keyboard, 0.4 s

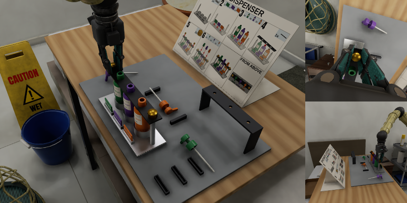R -128 500 699, 0 100 0, 89 0 46, 23. Camera 653, 0 69 73, 100 0 0

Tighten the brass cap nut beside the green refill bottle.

> w1 z10
